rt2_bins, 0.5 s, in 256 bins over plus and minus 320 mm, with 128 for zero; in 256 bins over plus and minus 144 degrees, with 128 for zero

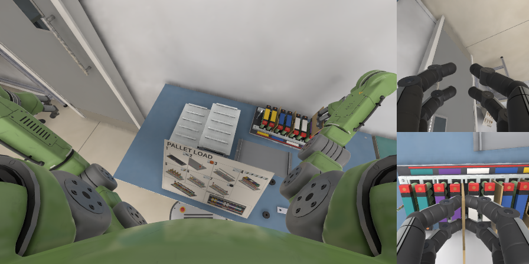R 475 -577 191, -1 0 -100, 36 93 0, 0, tips 18 -6 145, 18 8 146, -18 7 146, -18 -6 146. L 400 519 384, 38 32 -87, -65 76 0, 17, tips 18 16 146, 18 -17 147, -18 -17 146, -18 16 146. Base. Head 0 62. Camera 99 -1 825, 47 0 -88, 0 -100 0

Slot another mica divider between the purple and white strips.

0 130 128 103 128 128 128 255 128 128 128 128 128 128 128 128 128 128 128 128 128 128 128 128 128 128 221 128 128 128 128 128 128 128 128 128 128 128 128 128 128 128 128 128
